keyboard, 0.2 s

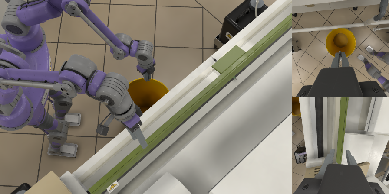R -31 1226 370, 27 92 -29, 61 -39 -68, 36. L -8 1819 856, 5 100 -6, -74 0 -67, 7. Camera 2540, -1 92 38, 100 1 0

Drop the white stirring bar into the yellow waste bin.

L> a4 f47 w7 i1 x6
